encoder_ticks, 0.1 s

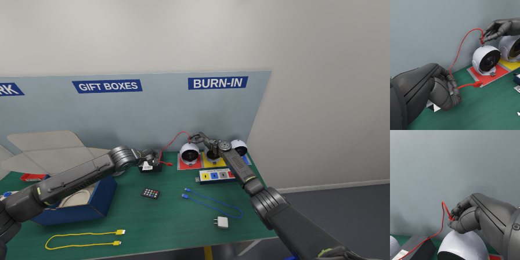R joints 39 10 -27 55 105 -33 -16, 677 -22 957, 9 94 -33, 97 -2 23, 1, tips 13 31 104, 19 46 105, 5 44 105, -8 35 47, -18 35 43. L joints 57 53 -73 108 45 -50 70, 545 145 944, 0 -38 -93, -100 -1 0, 0, tips 15 -32 91, 16 -43 92, 5 -38 54, -8 -35 48, -18 -35 44. Torso joints 780. Base. Camera 140 -6 1461, 78 -6 -63, -8 -100 0
2494,2167,1741,2668,3240,1667,1871,1,13,31,104,19,46,105,5,44,105,-8,35,47,-18,35,43,2691,2645,1221,3278,2554,1477,2847,0,15,-32,91,16,-43,92,5,-38,54,-8,-35,48,-18,-35,44,780,0,0,2048

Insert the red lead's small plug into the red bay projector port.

2498,2164,1743,2662,3241,1665,1868,0,15,46,99,18,38,102,4,37,101,-8,36,47,-18,35,42,2691,2646,1221,3278,2554,1477,2847,0,16,-37,88,17,-39,89,5,-38,54,-8,-34,49,-18,-34,44,780,0,0,2048
